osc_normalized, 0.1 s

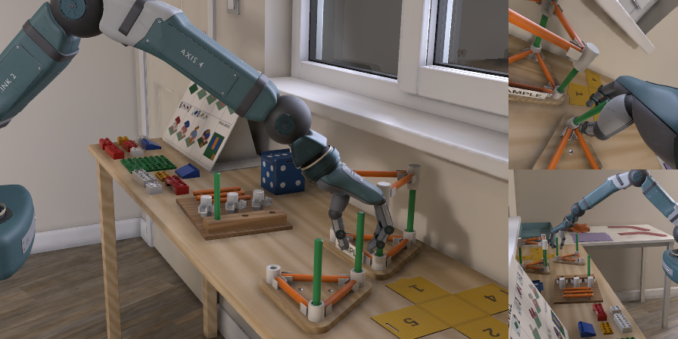R 686 -218 839, 3 1 -100, 93 -37 3, 30, tips 16 24 125, 25 71 125, 6 67 125. Base. Camera 286 -1147 1248, 23 93 -28, 97 -23 0

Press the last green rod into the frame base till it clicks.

[-0.010, 0.010, 0.143, 0.001, 0.000, 0.009, 0.32, 0.000, 0.000, 0.000, 0.000, 0.000, 0.000, 0.000, 0.000, 0.000, 0.000, 0.000, 0.001]
